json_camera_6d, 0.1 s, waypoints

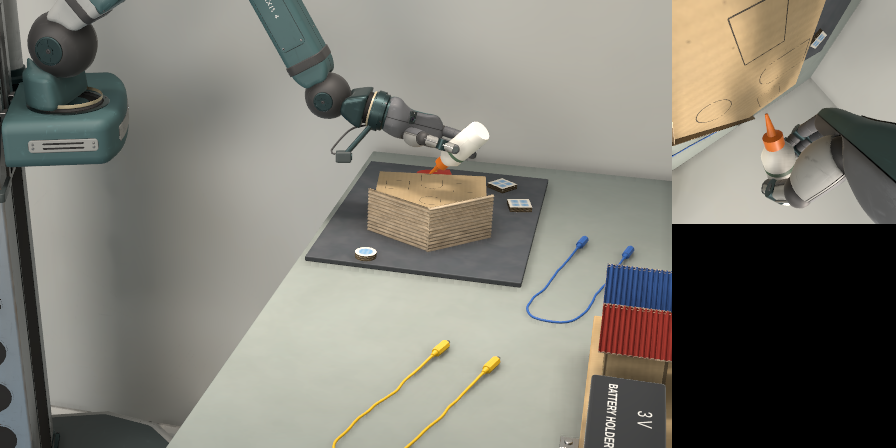R 199 -118 1772, 66 36 -66, 70 2 71, 30, tips 15 24 124, 21 68 125, 4 70 126. Base. Camera 762, 1 -92 -40
{"arm": {"position": [0.199, -0.118, 1.772], "rotation": [-0.269, 0.933, 0.239, 0.703, 0.021, 0.711], "gripper": 0.030, "thumb": [0.015, 0.024, 0.124], "index": [0.021, 0.068, 0.125], "middle": [0.004, 0.070, 0.126]}, "base": [0.000, 0.000, 0.000]}

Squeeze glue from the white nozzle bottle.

{"arm": {"position": [0.204, -0.110, 1.762], "rotation": [-0.283, 0.952, 0.118, 0.688, 0.115, 0.717], "gripper": 0.016, "thumb": [0.015, 0.035, 0.122], "index": [0.021, 0.062, 0.124], "middle": [0.004, 0.066, 0.125]}, "base": [0.001, 0.000, 0.000]}
